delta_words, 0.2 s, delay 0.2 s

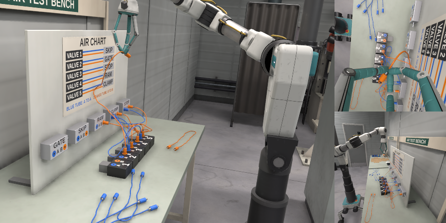R -170 115 1320, -8 100 -5, -81 -3 59, 1, tips 0 -11 198, 1 1 199, -8 5 198. Base. Camera 607, 2 26 97, 100 -7 0

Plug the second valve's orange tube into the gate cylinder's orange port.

R left 57 up 9 near 95 tipaway 4 ccw 21 tipleft 4 close 1t500505499i493494496m505497498 B500500500
